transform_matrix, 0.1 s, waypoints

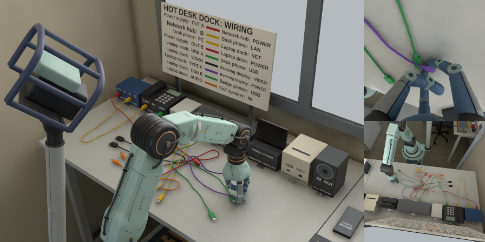R 453 -85 17, -10 -9 -99, 34 -94 4, 27, tips 0 28 102, 16 9 147, -15 8 147. Base. Camera -501 -759 1179, 59 56 -58, 65 -76 -7
matrix: 0.935 0.338 -0.105 0.453 0.330 -0.940 -0.085 -0.085 -0.127 0.045 -0.991 0.017; gripper: 0.027; thumb: 0.000 0.028 0.102; index: 0.016 0.009 0.147; middle: -0.015 0.008 0.147
base: 0.000 0.000 0.000

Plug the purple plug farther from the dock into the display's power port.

matrix: 0.936 0.337 -0.104 0.453 0.330 -0.940 -0.085 -0.085 -0.127 0.045 -0.991 0.017; gripper: 0.018; thumb: 0.000 0.028 0.101; index: 0.008 0.005 0.147; middle: -0.007 0.004 0.147
